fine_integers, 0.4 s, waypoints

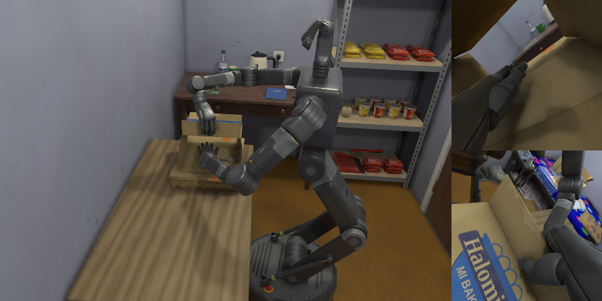R 449 -1 243, -1 0 -100, -71 70 1, 0, tips 22 53 120, 21 67 124, 7 57 126, -12 54 119, -27 61 109. L 458 -37 48, 15 -44 -88, -28 84 -47, 30, tips 56 -104 74, 27 -144 97, 4 -154 102, -18 -145 97, -39 -121 88. Base. Camera 10 1470 1042, 20 -84 -51, -97 -25 3
44941,-74,24336,12077,-28915,-101,0,2153,5343,12027,2061,6669,12394,705,5685,12621,-1210,5370,11935,-2735,6107,10915,45819,-3720,4833,-4823,29327,-7239,2961,5588,-10395,7394,2722,-14358,9660,419,-15353,10197,-1759,-14524,9701,-3908,-12078,8806,0,0,0

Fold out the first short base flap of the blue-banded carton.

44970,-174,23527,12039,-28902,5,0,2093,8272,9966,2024,5112,11897,528,4098,11878,-1210,5355,11927,-2740,6102,10917,42511,4243,8651,-2970,30164,-6336,2989,5569,-10401,7396,2724,-14353,9666,418,-15330,10130,-1764,-14431,9749,-3952,-12320,8466,4,3,2
